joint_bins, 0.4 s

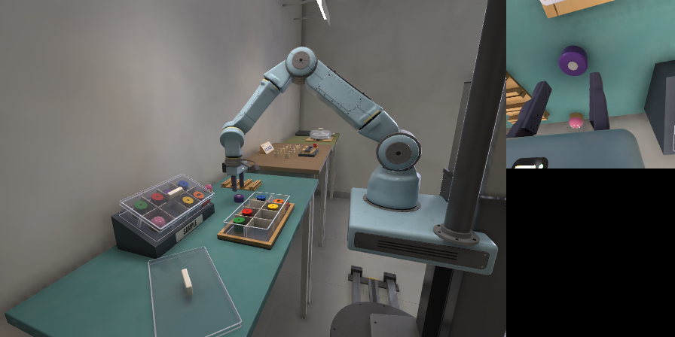R joints 5 45 22 100 -36 47 17, 583 90 64, 0 1 -100, 0 100 1, 51. Torso joints 504. Camera 192 870 375, 36 -89 -27, -93 -37 -3

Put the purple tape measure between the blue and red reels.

123 135 121 131 126 114 137 180 128
